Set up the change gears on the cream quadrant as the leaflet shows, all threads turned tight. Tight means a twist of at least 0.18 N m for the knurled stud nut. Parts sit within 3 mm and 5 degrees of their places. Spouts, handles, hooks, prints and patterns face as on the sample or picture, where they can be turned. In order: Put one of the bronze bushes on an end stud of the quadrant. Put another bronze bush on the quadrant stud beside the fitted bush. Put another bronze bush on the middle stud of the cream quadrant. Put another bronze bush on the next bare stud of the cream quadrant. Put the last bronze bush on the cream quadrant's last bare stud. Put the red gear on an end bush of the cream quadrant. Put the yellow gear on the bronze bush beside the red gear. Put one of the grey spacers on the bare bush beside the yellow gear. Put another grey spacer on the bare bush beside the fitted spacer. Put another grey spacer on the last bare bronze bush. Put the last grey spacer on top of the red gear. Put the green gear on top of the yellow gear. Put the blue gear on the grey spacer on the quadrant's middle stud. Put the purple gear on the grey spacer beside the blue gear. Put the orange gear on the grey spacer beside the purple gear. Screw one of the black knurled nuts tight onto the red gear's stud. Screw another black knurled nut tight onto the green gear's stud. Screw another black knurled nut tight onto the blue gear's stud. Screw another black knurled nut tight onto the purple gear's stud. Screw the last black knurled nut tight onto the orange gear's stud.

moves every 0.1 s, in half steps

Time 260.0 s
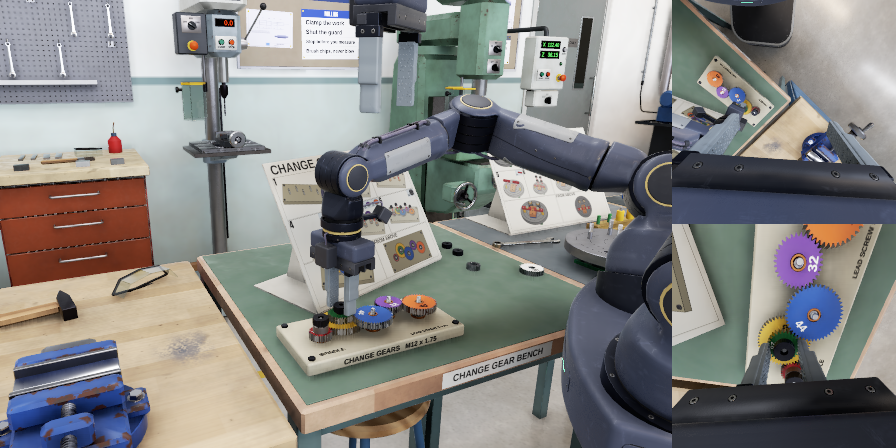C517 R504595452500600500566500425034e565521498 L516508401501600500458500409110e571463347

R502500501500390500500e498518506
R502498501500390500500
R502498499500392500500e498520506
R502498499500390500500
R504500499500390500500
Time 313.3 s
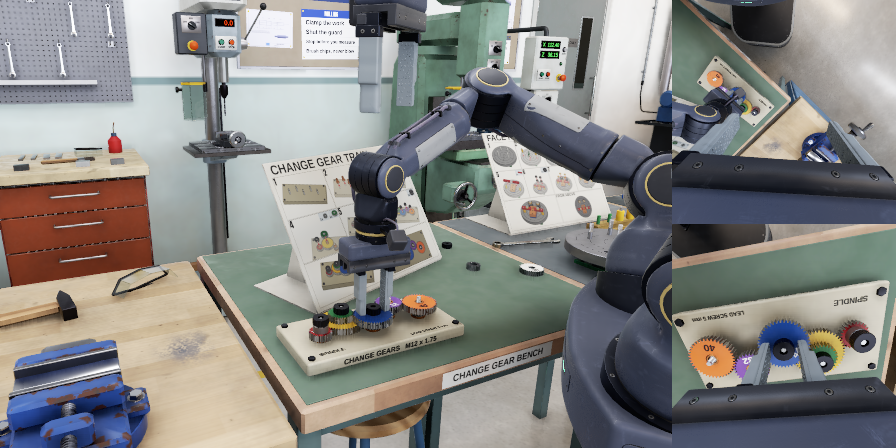C517 R517595451500600500412500452034e572509500 L516508401501600500458500409110e571463347

R502500501500390500500
R502500499500388500500e498524514
R502500499500388500500
R502498501500388500500e499526512
R502498501500388500500
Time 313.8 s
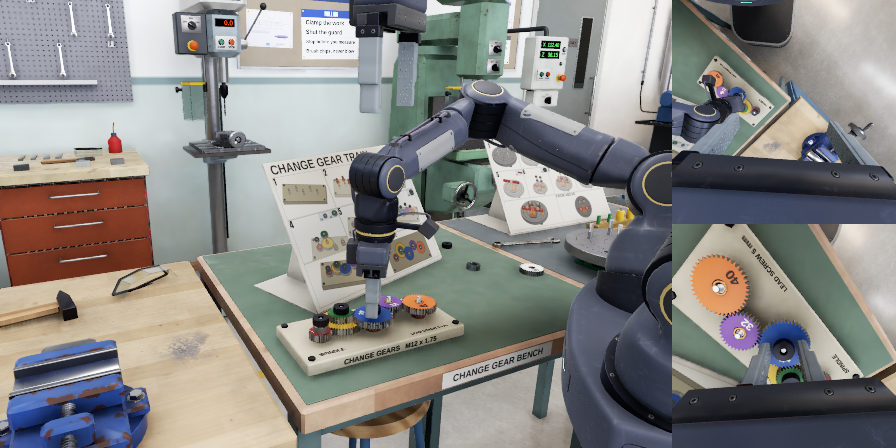C517 R517595451500600500493500400034e571515503 L516508401501600500458500409110e571462347

R502500501500388500500e497524510
R502498499500386500500
R502498499500386500500e498522508
R502498501500390500500
R502500501500388500500e498524508
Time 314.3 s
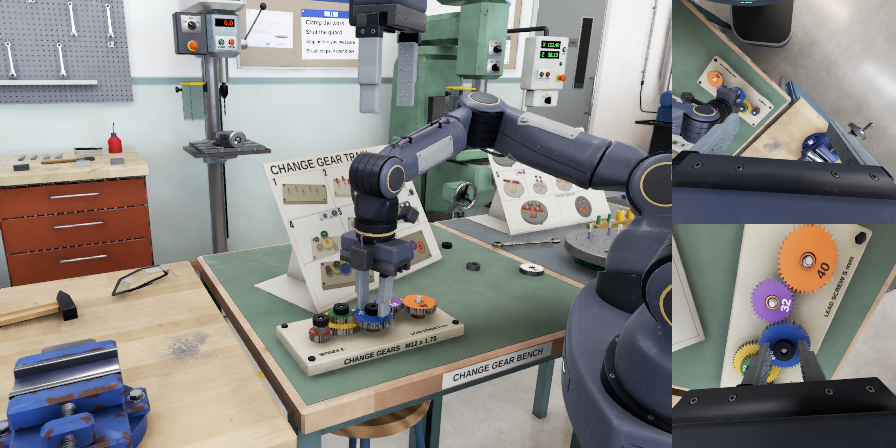C517 R517595451500600500581500442034e571520506 L516508401501600500458500409110e571463347

R502500501500388500500
R502500499500388500500
R502498501500388500500e497518503
R502498499500388500500
R502500501500386500500e497520503
